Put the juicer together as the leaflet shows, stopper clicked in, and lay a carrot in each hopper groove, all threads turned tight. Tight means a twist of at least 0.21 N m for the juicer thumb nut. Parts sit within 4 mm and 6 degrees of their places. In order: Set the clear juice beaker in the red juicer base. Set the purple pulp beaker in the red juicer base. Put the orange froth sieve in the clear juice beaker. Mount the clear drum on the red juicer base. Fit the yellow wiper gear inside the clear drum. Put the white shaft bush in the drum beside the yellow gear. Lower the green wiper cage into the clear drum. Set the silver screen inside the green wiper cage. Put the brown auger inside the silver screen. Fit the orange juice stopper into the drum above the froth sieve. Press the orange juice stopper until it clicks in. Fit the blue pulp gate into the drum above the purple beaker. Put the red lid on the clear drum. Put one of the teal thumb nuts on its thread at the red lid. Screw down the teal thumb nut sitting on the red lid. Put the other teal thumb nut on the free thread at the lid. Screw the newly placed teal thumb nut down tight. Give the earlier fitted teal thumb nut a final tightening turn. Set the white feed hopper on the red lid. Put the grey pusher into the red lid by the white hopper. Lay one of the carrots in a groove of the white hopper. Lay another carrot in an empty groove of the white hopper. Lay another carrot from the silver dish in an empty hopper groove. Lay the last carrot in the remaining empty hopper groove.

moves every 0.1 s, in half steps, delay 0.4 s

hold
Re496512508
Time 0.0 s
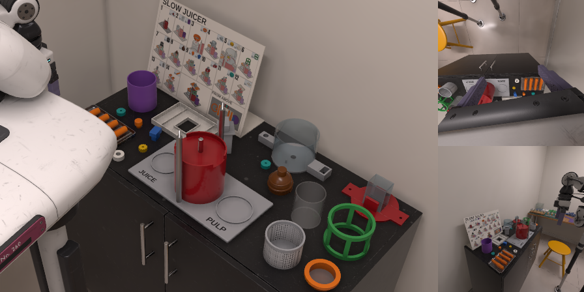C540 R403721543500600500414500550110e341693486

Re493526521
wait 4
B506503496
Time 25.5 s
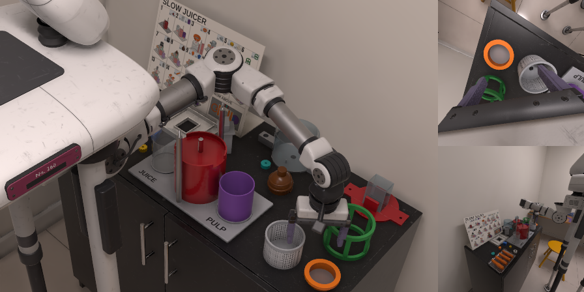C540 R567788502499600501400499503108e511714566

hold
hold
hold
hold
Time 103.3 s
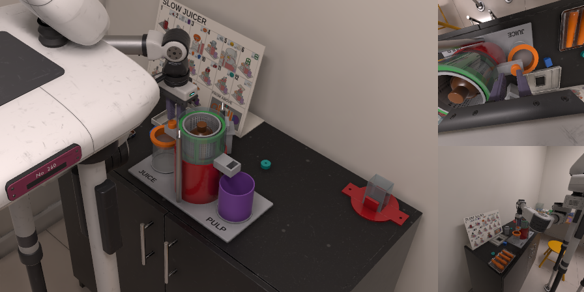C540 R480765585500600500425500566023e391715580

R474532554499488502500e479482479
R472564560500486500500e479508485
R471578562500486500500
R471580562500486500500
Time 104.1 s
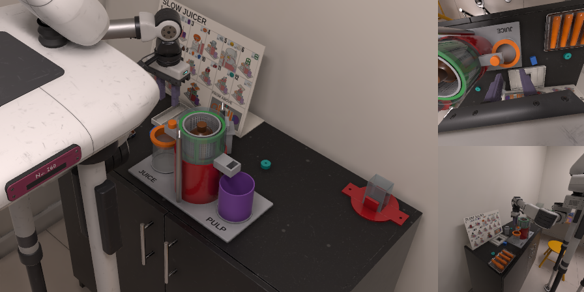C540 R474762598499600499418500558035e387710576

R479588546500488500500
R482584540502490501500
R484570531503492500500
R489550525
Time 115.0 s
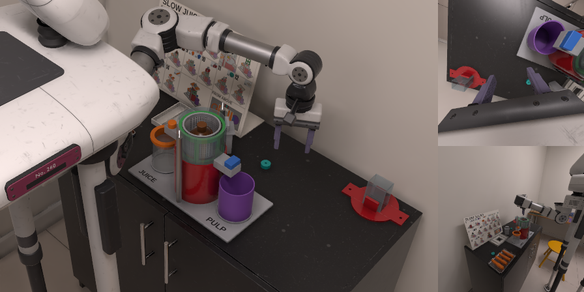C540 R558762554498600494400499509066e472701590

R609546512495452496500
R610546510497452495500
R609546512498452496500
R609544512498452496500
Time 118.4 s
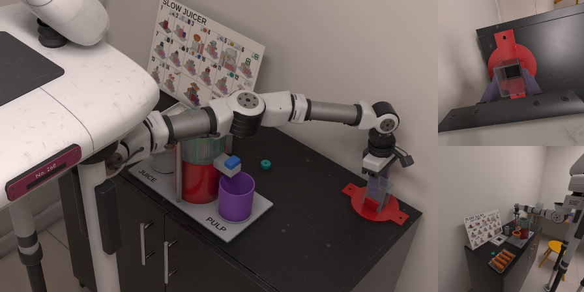C540 R619800560513599490435501424046e522731552

R408436506499536502500
R408436506499536502500
R408438506499534502500
R411436505500534500500
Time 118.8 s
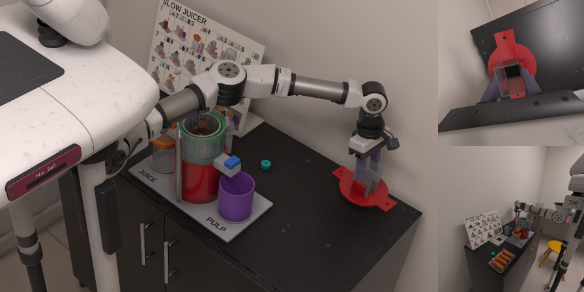C540 R606785561511599488424501435046e510721569

R411436505500534500500
R408436506499536502500
R410436507499536502500
R410436507499534502500
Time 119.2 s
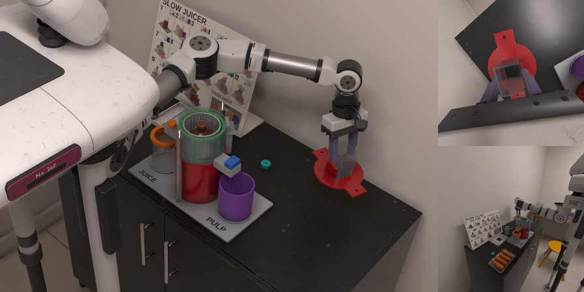C540 R590774562508599486412500453046e493712582

R410434507499534502500
R410434507499534502500
R410436507499536502500
R410436507500536500500e428474507
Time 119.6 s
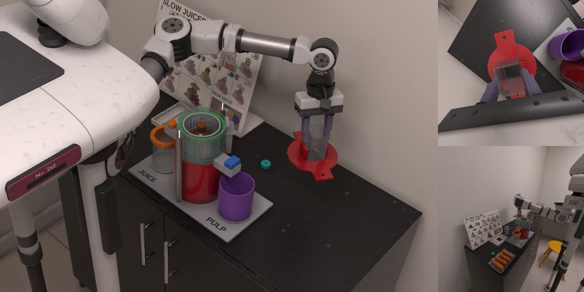C540 R568759564503599484402500480046e478705589

R410436507500534500500e428474504
R408438506499534502500
R405444506499536502500
R403452509499540502500
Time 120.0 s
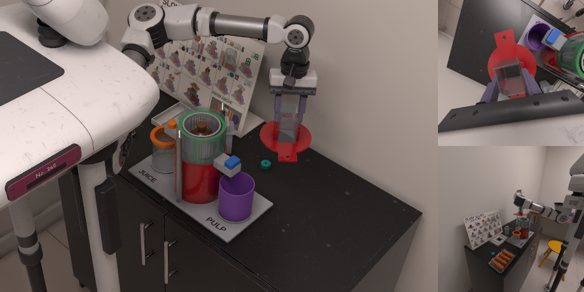C540 R549746565499599483400499504046e462700592

R396466511499540502500e419504499
R392482510499542502500e407490489
R394490510500542500500e404494486
R401496508499538502500e409498483
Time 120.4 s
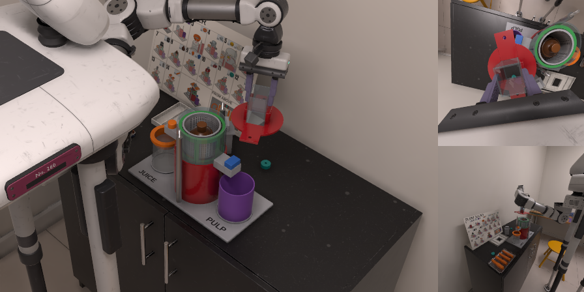C540 R530733566495599484404499529046e447696593

R431514507499526502500e431496483
R462528504499516502500e457502489
R486522501e481506497
R497510500e494506500
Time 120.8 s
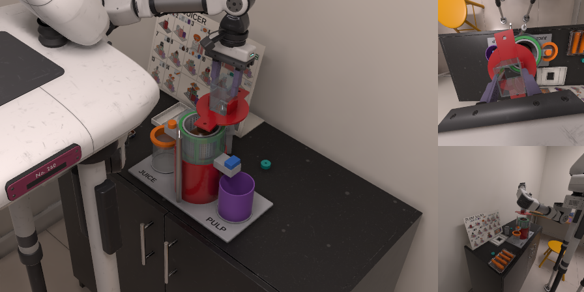C540 R508729568490599487417499556046e428695591

Re500500500
hold
R500500500
R500506500498500499500
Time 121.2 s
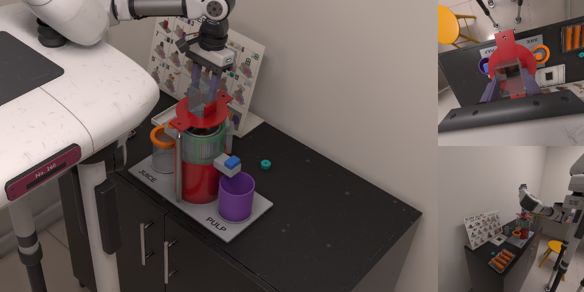C540 R498732569488598487425499566046e418696589

R500514500
R500518500
R500518500
R500518500
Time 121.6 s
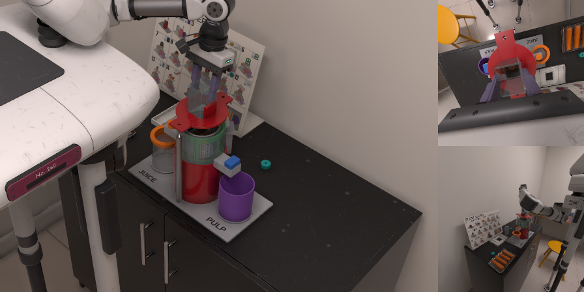C540 R498733569488598487425499566046e418696589

R500518500
R500518500
R500516500
R500510500
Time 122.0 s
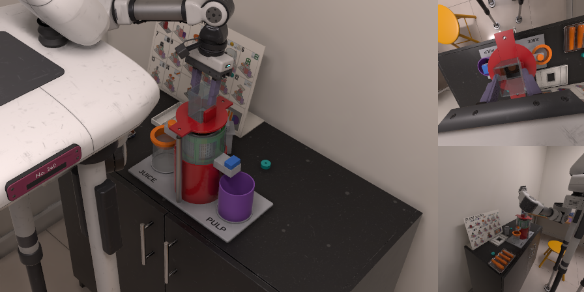C540 R498737569488598487425500566046e418698590

hold
R500500500
hold
R500500500500500500512
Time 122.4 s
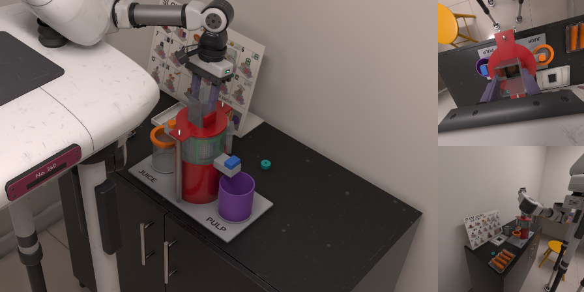C540 R498741569488598487425500566046e417700590

hold
hold
hold
hold
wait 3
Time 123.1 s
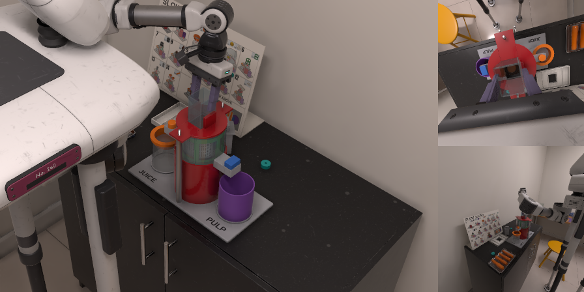C540 R498741569488598487425500566052e417700590

R500472500
R503444503500498500487
R518432510500486500500e516458490
R540440518501472498500e528450489
R568470532504452498500
R587504543504436498500
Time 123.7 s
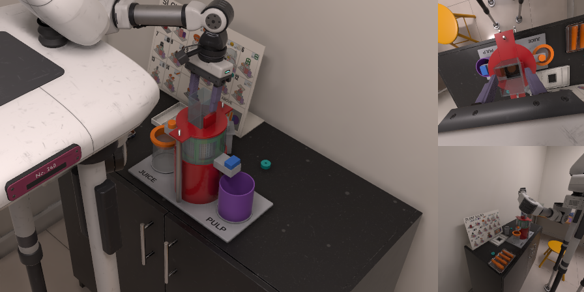C540 R498739569488598487425500566058e417699590

R588538544505430497500
R583560542507428498500e549520516
R575574538507426498500e547530519
R571582537506426500500e544528516
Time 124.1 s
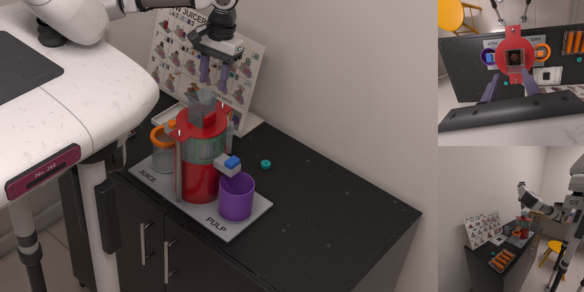C540 R506727573492599486413500550045e423690588

R564588536506428500500e541542520
R558594531507428501500e541548520
R550600527507428501500
R543604524506428502500
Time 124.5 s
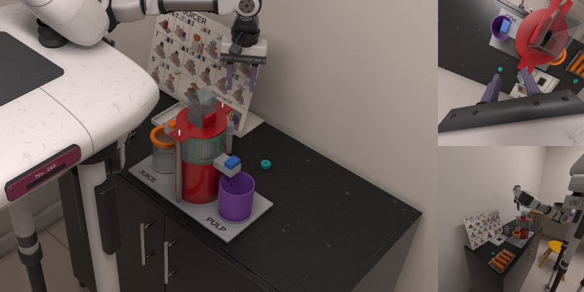C540 R523738582499599488400499500045e434692591

R536606520506428502500
R528608516505428504500
R522610511505430504500
R516610509503430503500
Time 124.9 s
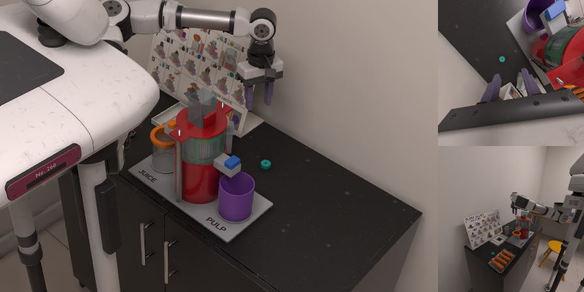C540 R535757588503600493414499450045e443699594

R513610509503432503500
R513604509502436504500
R510584506502446504500
R507560504500460503500
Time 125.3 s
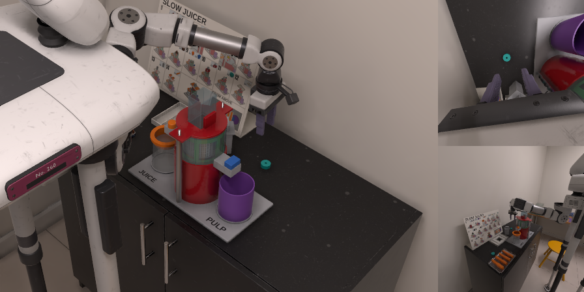C540 R541777592502600498445499417045e451705595

R503532503502478501500
hold
hold
hold
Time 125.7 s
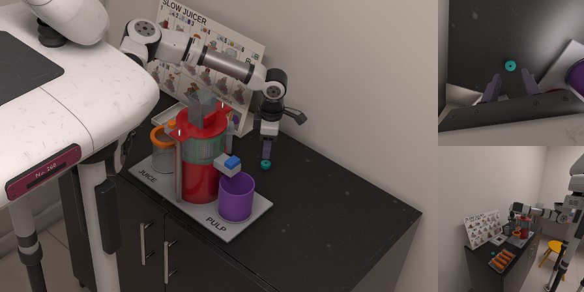C540 R544801594499600500494500400045e459714596

hold
R501516498
R501534498
R500542500
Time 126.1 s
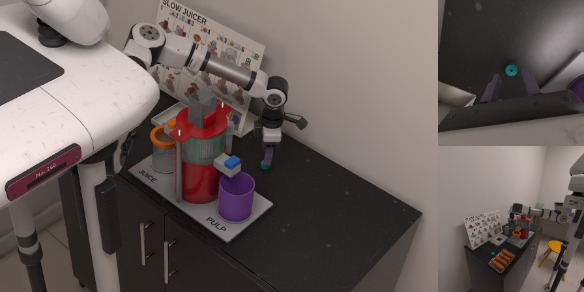C540 R545805594499600501503501400045e460716596

R500536500
R500520500
hold
hold
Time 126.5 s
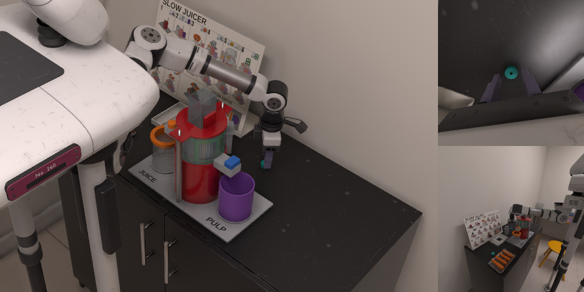C540 R545809594499600501503501400045e461718596

R500500500498500499477
hold
hold
hold
hold
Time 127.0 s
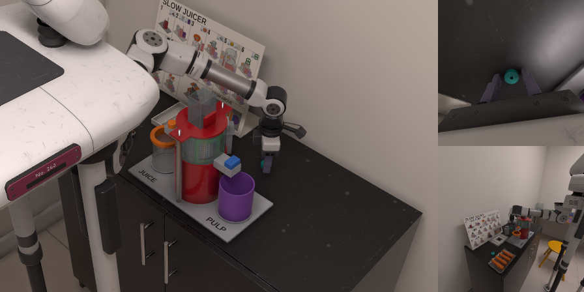C540 R545813594499600501503501400045e462721596

hold
hold
hold
R498470499500492500500
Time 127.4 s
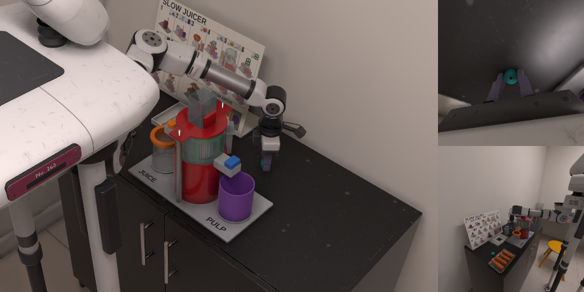C540 R545813594499600500503500400027e461721596

R496440499500482500500
R490420497500458500500
R485418495500438500500
R484418494500426500500
R483420496499424502500
R483422496499424502500
